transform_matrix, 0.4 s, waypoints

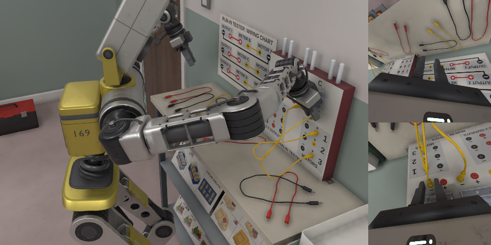R 622 -55 226, 55 16 -82, -29 96 -1, 23. L 312 387 244, 44 -15 -88, 31 95 0, 23. Base. Camera 110 -972 798, 10 85 -52, 99 -13 -1
right matrix: -0.782 -0.292 0.551 0.622 -0.242 0.956 0.164 -0.055 -0.575 -0.005 -0.818 0.226; gripper: 0.023
left matrix: -0.840 0.314 0.444 0.312 0.277 0.950 -0.148 0.387 -0.468 -0.001 -0.884 0.244; gripper: 0.023
base: 0.000 0.000 0.000

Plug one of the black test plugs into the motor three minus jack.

right matrix: -0.795 -0.241 0.556 0.575 -0.196 0.970 0.141 -0.087 -0.574 0.003 -0.819 0.236
